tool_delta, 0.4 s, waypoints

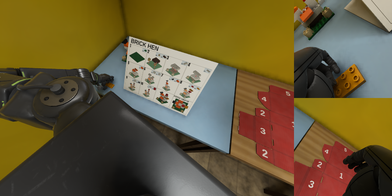R 519 230 31, 0 100 0, 65 0 76, 81, tips 13 -10 103, 18 89 104, 3 90 105, -11 90 102, -24 88 86. L -252 562 405, 1 100 0, -47 0 -88, 29, tips 12 -11 90, 13 -68 91, 5 -37 62, -8 -33 55, -18 -33 50. Base. Head 40 61. Camera 1400, 0 88 48, 100 0 0

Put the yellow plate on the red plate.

R500500500 L500500502500500500492t501495500i500505500m500500499r500500499l500500499 B500500500 E500500
